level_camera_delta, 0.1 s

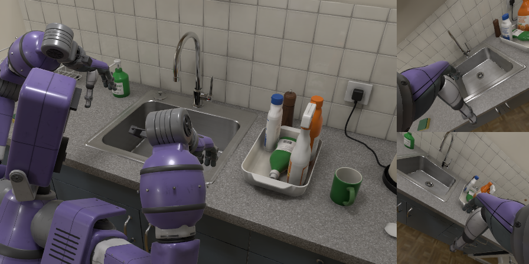R -13 567 673, 1 100 2, 48 -2 88, 90, tips 15 -6 124, 21 99 126, 4 100 125, -12 100 122. L -285 525 975, 0 100 0, -43 0 -90, 96, tips 15 12 123, 21 -106 124, 4 -106 125, -13 -107 122. Camera 837, 0 56 83, 100 0 0

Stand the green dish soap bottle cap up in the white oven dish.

R521515528506515495480t500512500i500488500m500488500r500488500 L500500500
